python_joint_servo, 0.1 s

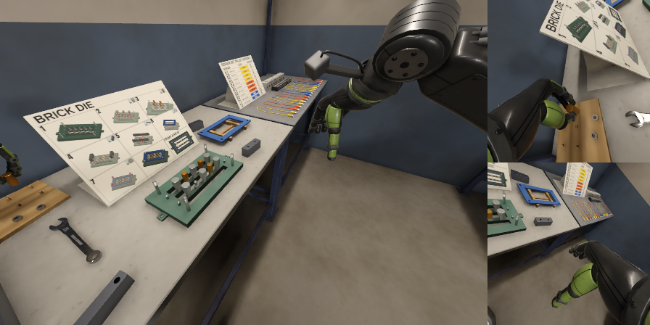R joints 110 48 -73 112 81 -98 61, 456 -181 231, 0 0 -100, 100 0 0, 96, tips 15 -12 123, 21 106 124, 4 106 125, -13 107 122, -28 104 102. L joints 127 90 -106 76 94 -72 -18, 434 615 139, 5 5 -100, -100 5 -5, 11, tips 15 -34 124, 24 -59 126, 6 -60 125, -10 -42 56, -22 -41 51. Torso joints 311. Base. Camera 107 2 442, 78 0 -62, 0 -100 0
right.servo_j([1.928, 0.844, -1.280, 1.952, 1.422, -1.708, 1.073])
right.gripper.move(0.096)
right.move_thumb(0.015, -0.012, 0.123)
right.move_index(0.021, 0.106, 0.124)
right.move_middle(0.004, 0.106, 0.125)
right.move_ring(-0.013, 0.107, 0.122)
right.move_little(-0.028, 0.104, 0.102)
left.servo_j([2.222, 1.565, -1.844, 1.330, 1.639, -1.263, -0.312])
left.gripper.move(0.011)
left.move_thumb(0.015, -0.034, 0.124)
left.move_index(0.024, -0.059, 0.126)
left.move_middle(0.006, -0.060, 0.125)
left.move_ring(-0.010, -0.042, 0.056)
left.move_little(-0.022, -0.041, 0.051)
torso.move(0.311)
base.move(0.000, 0.000, 0.000)

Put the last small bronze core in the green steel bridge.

right.servo_j([1.936, 0.839, -1.277, 1.942, 1.428, -1.715, 1.067])
left.servo_j([2.277, 1.681, -1.803, 1.550, 1.693, -1.386, -0.365])
left.gripper.move(0.000)
left.move_thumb(0.017, -0.053, 0.117)
left.move_index(0.022, -0.048, 0.122)
left.move_middle(0.005, -0.052, 0.121)
left.move_ring(-0.010, -0.044, 0.056)
left.move_little(-0.021, -0.041, 0.052)
torso.move(0.306)
